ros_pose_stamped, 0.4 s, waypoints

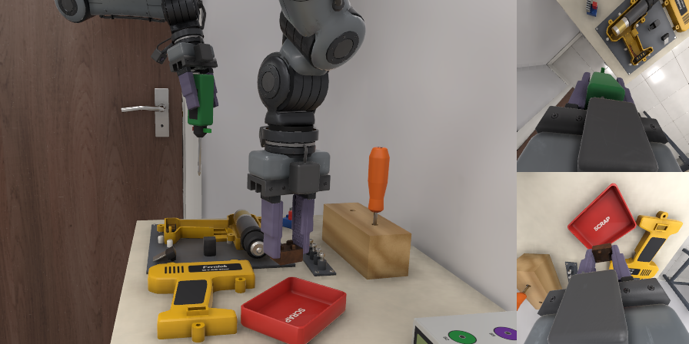R 275 -291 83, 0 0 -100, -95 -30 0, 33. L 197 172 240, 20 -26 -95, -76 -65 1, 46. Base. Camera 126 -878 297, 18 96 -19, 98 -18 2
right_pose: {position: {x: 0.2746, y: -0.2906, z: 0.0830}, orientation: {x: 0.806, y: -0.592, z: -0.001, w: 0.001}}
right_gripper: {position: 0.0327}
left_pose: {position: {x: 0.1967, y: 0.1720, z: 0.2399}, orientation: {x: 0.895, y: -0.414, z: 0.148, w: 0.075}}
left_gripper: {position: 0.0461}
base: {forward: 0.0000, left: 0.0000, turn_left: 0.000}

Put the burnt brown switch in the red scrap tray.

right_pose: {position: {x: 0.2820, y: -0.3197, z: 0.0551}, orientation: {x: 0.808, y: -0.589, z: 0.000, w: 0.000}}
right_gripper: {position: 0.0000}
left_pose: {position: {x: 0.1964, y: 0.1725, z: 0.2406}, orientation: {x: 0.895, y: -0.415, z: 0.149, w: 0.075}}
left_gripper: {position: 0.0368}
base: {forward: 0.0002, left: 0.0000, turn_left: 0.000}
